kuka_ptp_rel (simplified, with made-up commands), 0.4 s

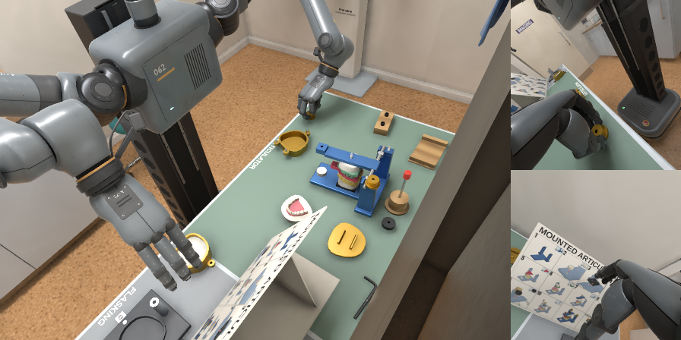R joints 44 131 -40 114 -67 53 -158, 469 -379 309, -1 0 -100, 98 -17 -1, 96, tips 17 -13 122, 29 106 123, 6 107 125, -18 107 121. L joints 67 108 -93 130 134 -54 -96, 325 298 24, -1 -3 -100, 26 97 -3, 18, tips 17 -28 123, 25 -61 124, 6 -63 125, -13 -40 61. Torso joints 662. Base. Camera 789 -471 766, -47 47 -75, 80 59 -14

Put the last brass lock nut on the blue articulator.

R: PTP_REL {A1 -0.13, A2 -0.18, A3 0.22, A4 -0.10, A5 -0.13, A6 0.13, A7 0.11}
L: PTP_REL {A1 4.89, A2 7.99, A3 6.54, A4 3.77, A5 5.31, A6 -9.06, A7 4.02}
L: GRIP(2.9)
L: SET_thumb({thumb_x -0.5, thumb_y -1.6, thumb_z -0.4})
L: SET_index({index_x 0.0, index_y 1.4, index_z -0.2})
L: SET_middle({middle_x 0.0, middle_y 1.5, middle_z -0.4})
L: SET_ring({ring_x -0.1, ring_y -0.5, ring_z -2.6})
